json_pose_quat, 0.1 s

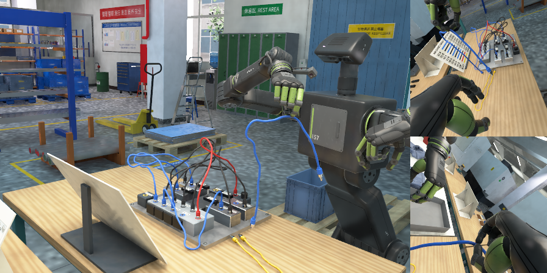R 424 178 442, 27 28 -92, 31 88 36, 0, tips 17 37 107, 20 51 108, 6 45 63, -10 43 56, -22 42 51. L 280 349 348, -18 -16 -97, -65 76 -1, 35, tips 15 -22 124, 24 -72 126, 6 -72 125, -10 -40 66, -22 -39 59. Base. Camera 1087 925 612, -47 -85 -23, -88 47 3
{"right": {"position": [0.424, 0.178, 0.442], "rotation": [0.107, 0.182, 0.963, 0.167], "gripper": 0.000, "thumb": [0.017, 0.037, 0.107], "index": [0.020, 0.051, 0.108], "middle": [0.006, 0.045, 0.063], "ring": [-0.010, 0.043, 0.056], "little": [-0.022, 0.042, 0.051]}, "left": {"position": [0.280, 0.349, 0.348], "rotation": [0.112, 0.343, -0.931, 0.046], "gripper": 0.035, "thumb": [0.015, -0.022, 0.124], "index": [0.024, -0.072, 0.126], "middle": [0.006, -0.072, 0.125], "ring": [-0.010, -0.040, 0.066], "little": [-0.022, -0.039, 0.059]}, "base": [0.000, 0.000, 0.000]}

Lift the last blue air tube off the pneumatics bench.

{"right": {"position": [0.413, 0.159, 0.462], "rotation": [0.113, 0.171, 0.963, 0.177], "gripper": 0.001, "thumb": [0.018, 0.045, 0.103], "index": [0.020, 0.044, 0.104], "ring": [-0.010, 0.044, 0.056], "little": [-0.021, 0.041, 0.051]}, "left": {"position": [0.280, 0.350, 0.347], "thumb": [0.015, -0.021, 0.124]}}
